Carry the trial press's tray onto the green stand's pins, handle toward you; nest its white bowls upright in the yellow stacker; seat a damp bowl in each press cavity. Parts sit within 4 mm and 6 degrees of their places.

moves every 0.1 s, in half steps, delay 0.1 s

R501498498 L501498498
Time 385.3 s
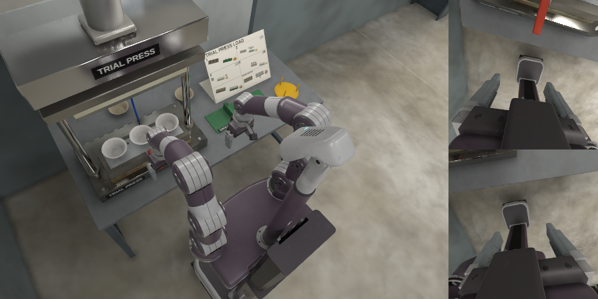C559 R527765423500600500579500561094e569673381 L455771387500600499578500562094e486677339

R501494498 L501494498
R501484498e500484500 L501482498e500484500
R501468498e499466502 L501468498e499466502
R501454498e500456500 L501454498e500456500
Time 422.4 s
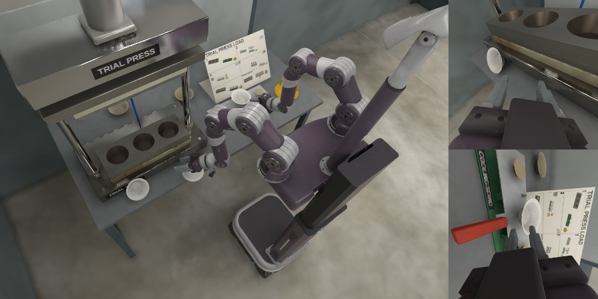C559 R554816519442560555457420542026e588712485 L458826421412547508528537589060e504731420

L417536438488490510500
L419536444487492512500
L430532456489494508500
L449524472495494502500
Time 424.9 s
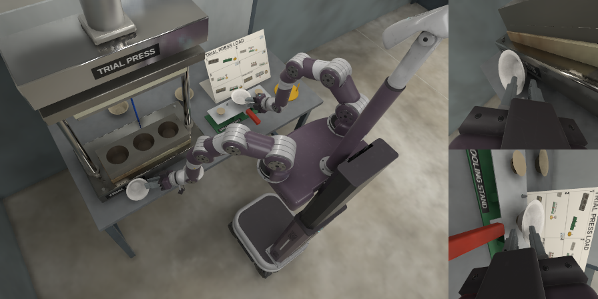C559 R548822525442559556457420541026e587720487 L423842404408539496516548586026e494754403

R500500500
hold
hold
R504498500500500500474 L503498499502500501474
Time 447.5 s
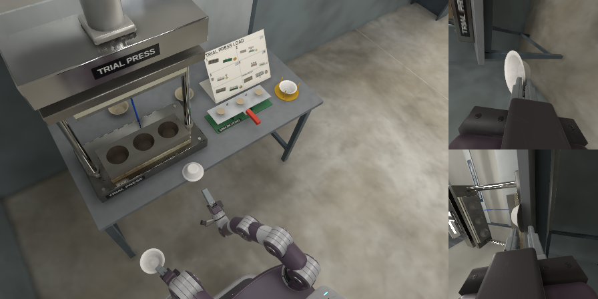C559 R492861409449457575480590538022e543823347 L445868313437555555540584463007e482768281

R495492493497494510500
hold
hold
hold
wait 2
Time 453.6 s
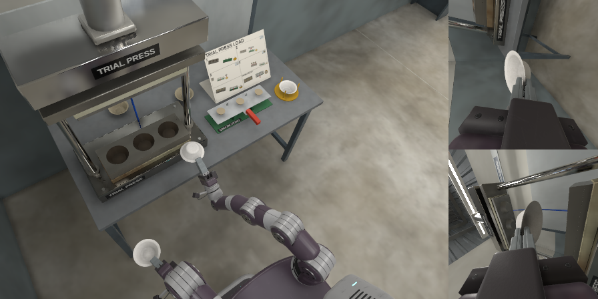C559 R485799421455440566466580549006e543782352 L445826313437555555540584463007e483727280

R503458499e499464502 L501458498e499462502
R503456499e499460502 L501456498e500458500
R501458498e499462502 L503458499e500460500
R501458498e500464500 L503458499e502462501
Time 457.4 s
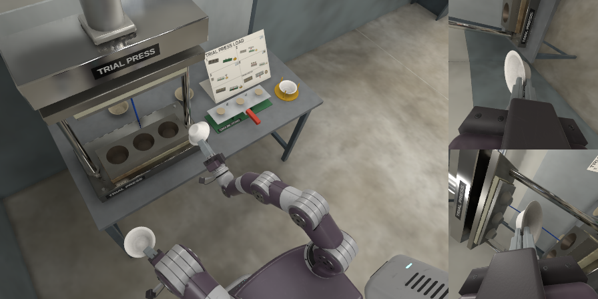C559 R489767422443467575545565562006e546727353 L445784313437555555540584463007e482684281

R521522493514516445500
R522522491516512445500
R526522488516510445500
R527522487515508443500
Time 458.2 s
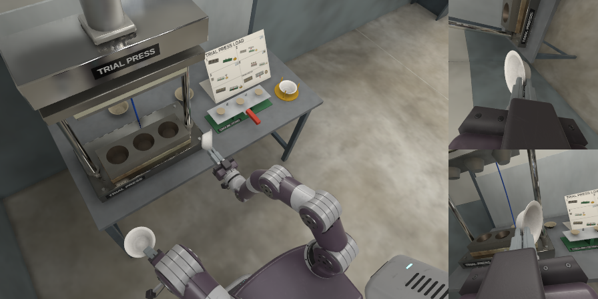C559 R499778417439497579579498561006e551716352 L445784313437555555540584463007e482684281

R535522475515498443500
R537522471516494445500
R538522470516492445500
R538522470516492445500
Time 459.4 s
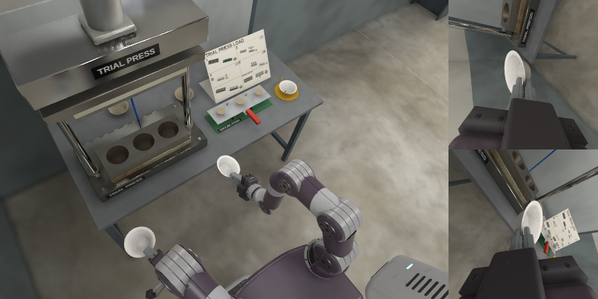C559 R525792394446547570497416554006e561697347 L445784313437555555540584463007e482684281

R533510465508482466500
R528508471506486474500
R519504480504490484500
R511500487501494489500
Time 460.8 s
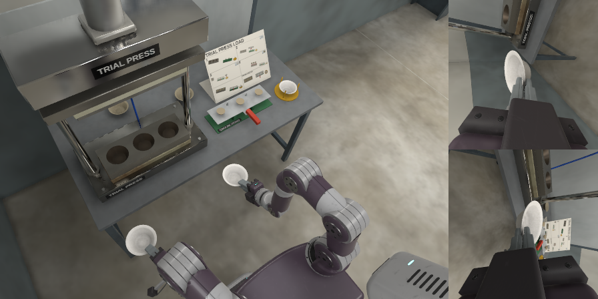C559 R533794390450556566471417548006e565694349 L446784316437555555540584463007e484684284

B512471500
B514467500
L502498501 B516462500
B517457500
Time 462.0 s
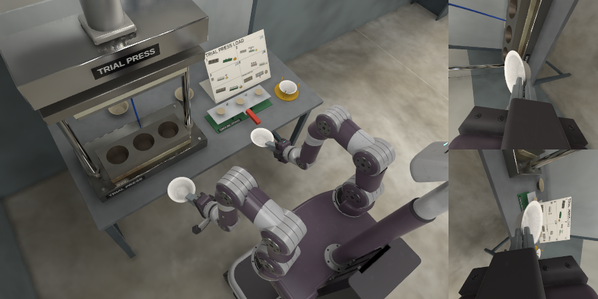C559 R567794442450556566471417548006e599694400 L480784368437555555540584463007e518684336

B528432500
B528431500
B528431499
B528431499
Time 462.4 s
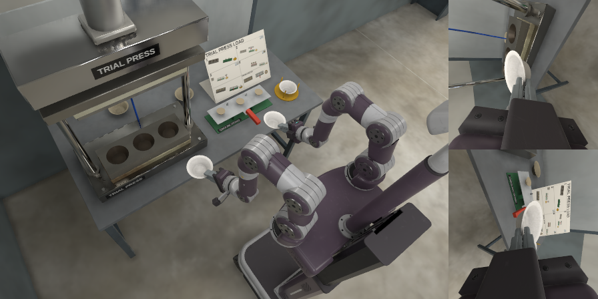C559 R584795468449556566471417548006e616694427 L498784395437555555540584462007e535684362

B529431500
B529431500
B528431500
B528432500
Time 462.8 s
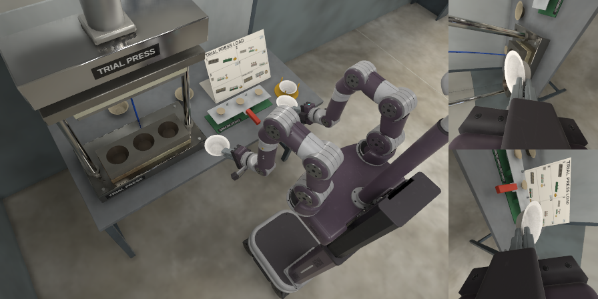C559 R604795499450556566471417549006e638694461 L517784426437555555540584462007e557684396

B527434500
B526436500
B525439500
B525441499
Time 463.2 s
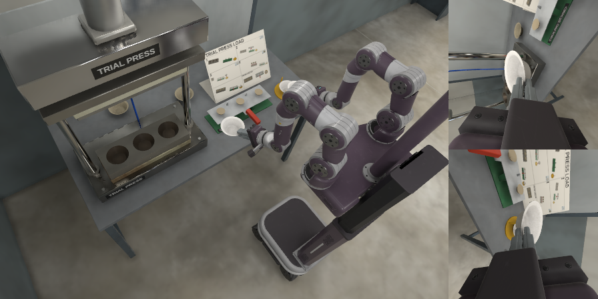C559 R619795522449556566471417549006e650693480 L532784448437555555540584462007e570684415

B523443499
B522446500
B521450500
B519454500
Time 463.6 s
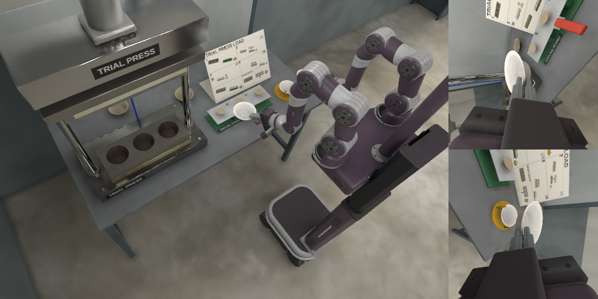C559 R634795544450556566472417549006e665693502 L547784471437555555540584462007e584684438

B517458500
B516462500
B514466500
B512471500
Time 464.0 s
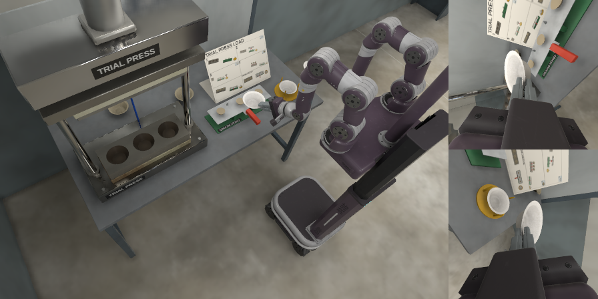C559 R645795561450556566472417549006e676693519 L558784488437555555540584462007e595684455

B510475500
B508480500
B506485500
B504491500
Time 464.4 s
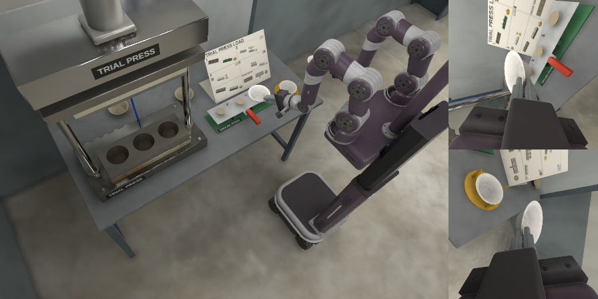C559 R652795572450556566472417549006e683693530 L565784498437555555540584462007e603684466

B502495500
hold
hold
hold
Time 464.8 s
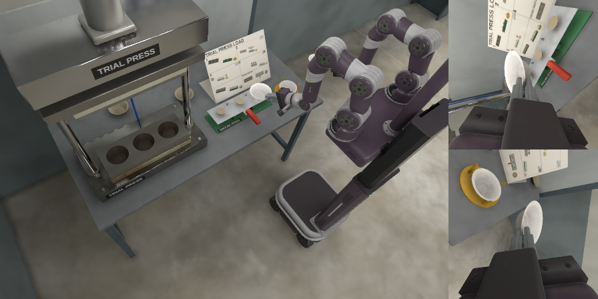C559 R653794573450556566472417549006e684693531 L566784500437555555540584462007e603684467

hold
hold
L505492512
L511486528500502500500
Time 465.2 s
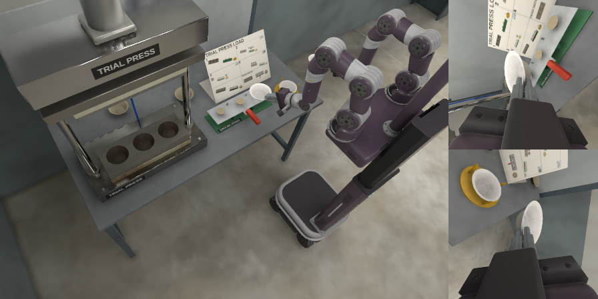C559 R653795573450556566471417549006e684694531 L566784500437555555540584462007e603684467

L522498554498508499500
L533518577499514497500
L541532588499516497500
L548538591499518497500
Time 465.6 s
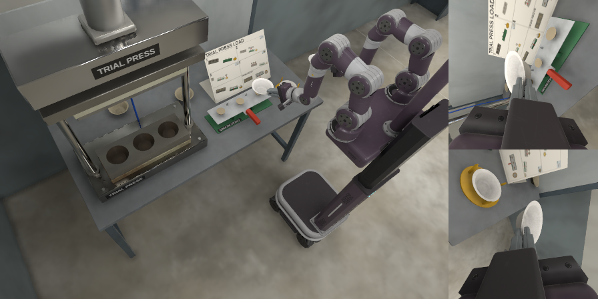C559 R653794573450556566472417549006e684694531 L570785511441556558539583460007e608684474

L555542588499520497500
L561544584499520497500
L565546580499520497500
L568546574498520499500
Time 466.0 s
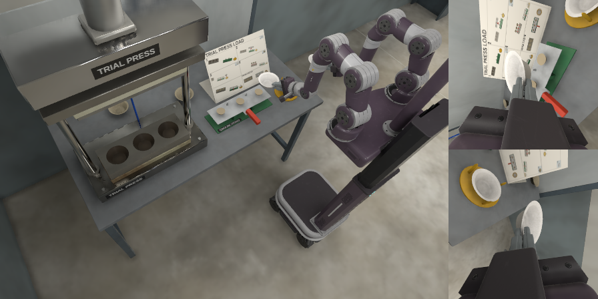C559 R653795573450556566471417549006e684693531 L582795533451557565534582454007e616695489

L572544572498520499500
L575546569499518497500
L577548565499518497500
L580548560498518499500
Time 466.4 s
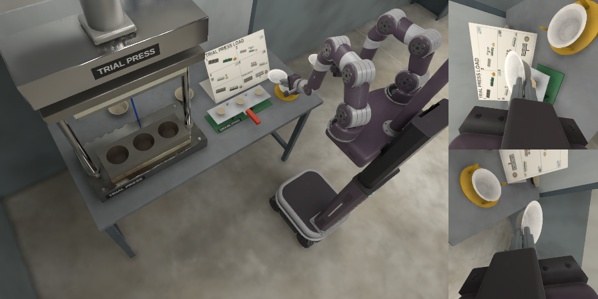C559 R653795573450556566472417549006e684693531 L595804547459558570528581449007e622703496

L581550556498516499500
L581554549498514499500
L570556539500510500500
L554556527500508500500
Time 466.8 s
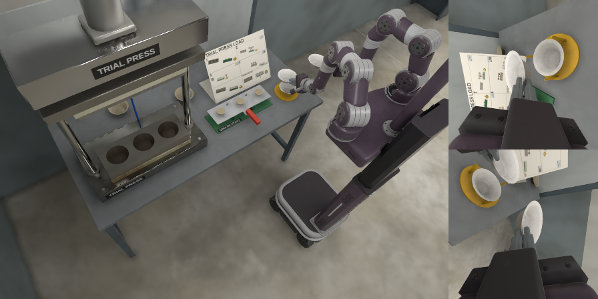C559 R653795573450556566472417549006e684693531 L612815560467559573523581445007e633714503

L531550513
L511542501
L500524496
hold
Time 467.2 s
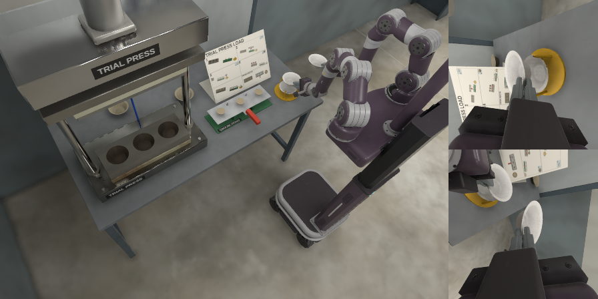C559 R653795573450556566472417549006e684693531 L619827564469559574521580444007e638726506

hold
hold
L498504495496500498500
L496510494493500496500
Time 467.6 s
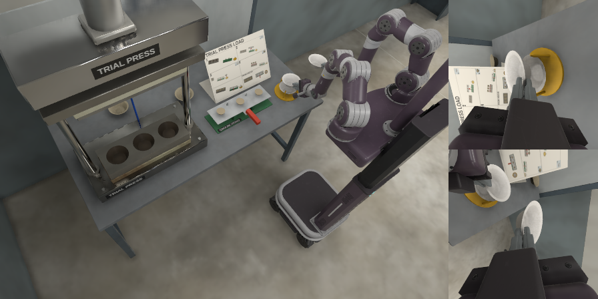C559 R653795573450556566472417549006e684693531 L619828564470560574521580444007e638726506

L495516493493500496500
L496520491490500497500
L496526491
L498530495496498498500
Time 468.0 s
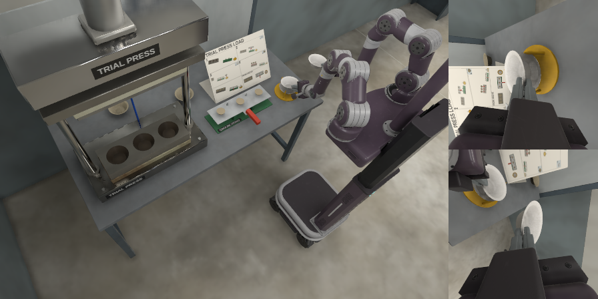C559 R653795573450556566472417549006e684693531 L618833563471565570523576439007e636728507

L499526497
L499518497
hold
hold
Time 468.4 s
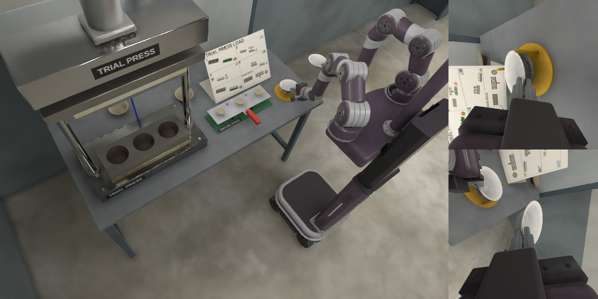C559 R653795573450556566472417549006e684693531 L618837563471566569524575439007e636732507

hold
hold
L501500498500500500510
L501500498500500500508
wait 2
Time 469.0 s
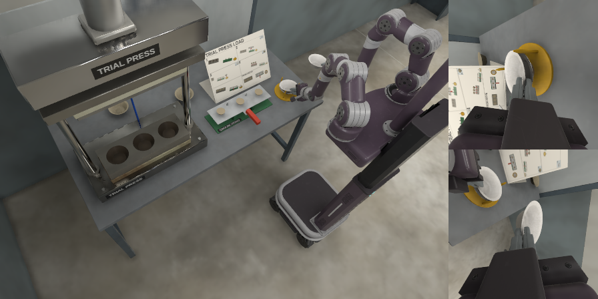C559 R653795573450556566472417549006e684693531 L618837563471566569524575439007e636732507

hold
hold
L500498496
L505498485500502500500
L511500474
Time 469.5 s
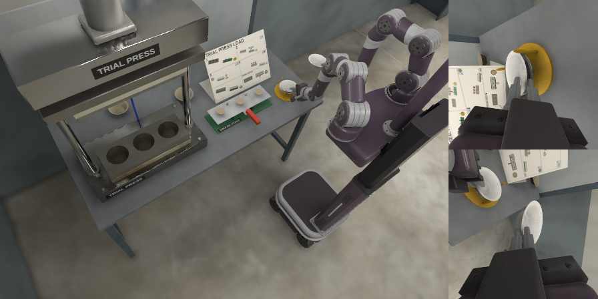C559 R653795573450556566472417549006e684693531 L618837562471566569524575439015e636732507

L507512481
L503522495
L500516500
L501502498
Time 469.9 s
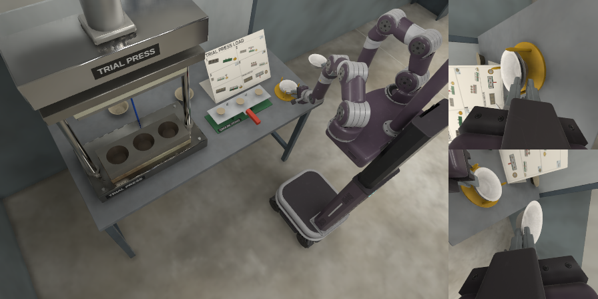C559 R653795573450556566472417549006e684693531 L619840559471566569523575438015e637735507

L504484488
L508466479
L509454473
L505448471
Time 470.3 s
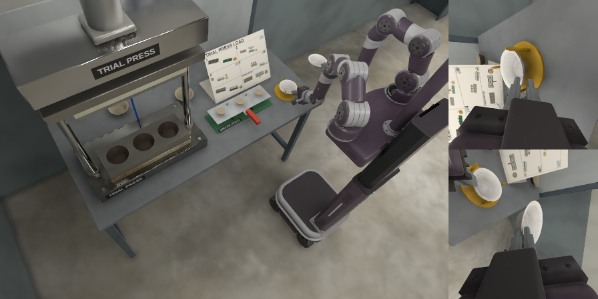C559 R653795573450556566472417549006e684693531 L620837557471566569523575438015e638731506

L486452466501500498500
L464456460501498498500
L445456448500494500500
L434452440502490501500
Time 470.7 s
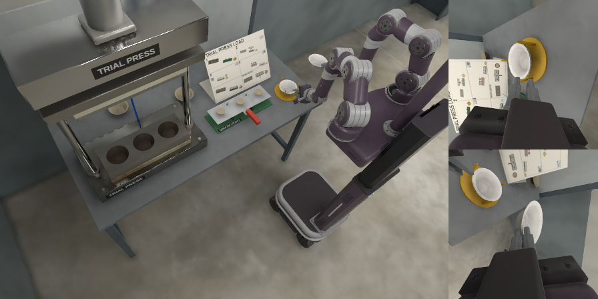C559 R653795573450556566472417549006e684694531 L616826549471566569525575439015e633718503

L428450437502486501500
L426450438502484501500
L422452441500484500500
L420452445500484500500
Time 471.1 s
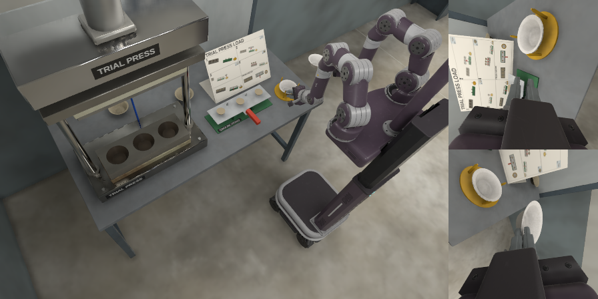C559 R653795573450556566472417549006e684694531 L603817537466565567529576441015e624711498

L419450446501482503500
L419450446501482503500
L420452445502482501500
L426456447502484501500
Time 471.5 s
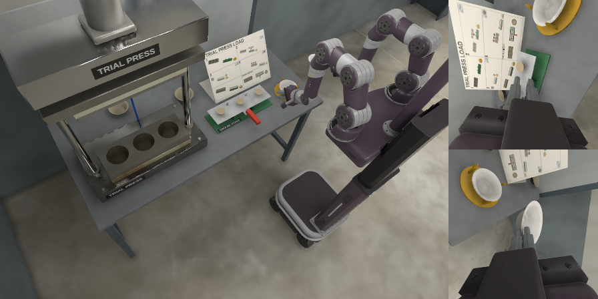C559 R653795573450556566472417549006e684694531 L584806524457565562537576446015e609698486

L443466458502488501500
L463478470
L483490485
L494494495499498502500
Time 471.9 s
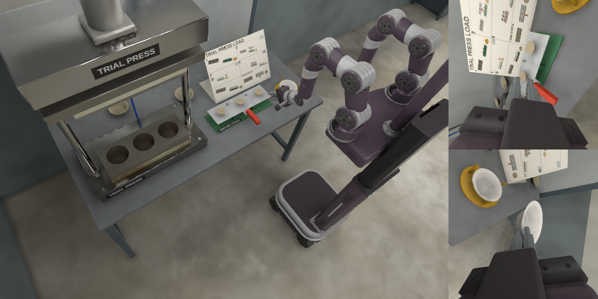C559 R653794573450556566472417549006e684694531 L574800517453565560540576449015e604694480

hold
hold
hold
hold
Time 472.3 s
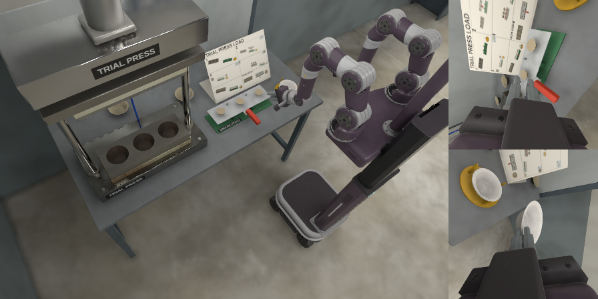C559 R653795573450556566472417549006e684693531 L573799516452565560540576449015e603694479

R495490497
R484484496501502498500
R463502493500500496500
R442528491498496495500
